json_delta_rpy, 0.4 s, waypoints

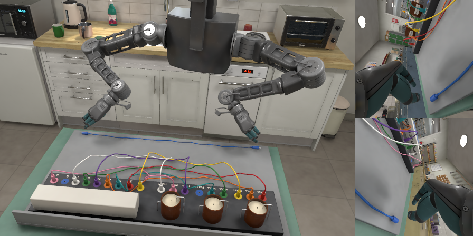R 495 -396 90, 13 -66 -74, 99 2 15, 10, tips 15 29 125, 15 64 125, 6 44 75, -10 40 66. L 342 347 86, -13 65 -75, -93 -34 -13, 10, tips 15 -29 125, 15 -64 125, 6 -44 75, -10 -40 66. Base. Camera 1387 269 899, -78 -21 -59, -28 96 3

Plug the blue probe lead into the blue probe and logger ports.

{"right": {"position": {"x": -14.2, "y": -24.6, "z": -45.8}, "rotation": {"roll": -14.5, "pitch": 8.3, "yaw": 8.3}, "thumb": {"thumb_x": 0.1, "thumb_y": -0.1, "thumb_z": 0.0}, "index": {"index_x": -0.3, "index_y": 0.5, "index_z": 0.2}, "middle": {"middle_x": -0.1, "middle_y": -0.3, "middle_z": 0.3}, "ring": {"ring_x": 0.0, "ring_y": 0.0, "ring_z": -0.2}}, "left": {"position": {"x": -16.3, "y": 1.7, "z": -39.8}, "rotation": {"roll": 11.2, "pitch": 11.4, "yaw": -6.7}, "thumb": {"thumb_x": 0.2, "thumb_y": 0.4, "thumb_z": 0.0}, "index": {"index_x": -0.2, "index_y": -0.4, "index_z": -0.5}, "middle": {"middle_x": -0.1, "middle_y": 0.1, "middle_z": -0.1}, "ring": {"ring_x": -0.1, "ring_y": -0.2, "ring_z": -0.7}}, "base": {"forward": -0.1, "left": 0.0, "turn_left": 0.0}}
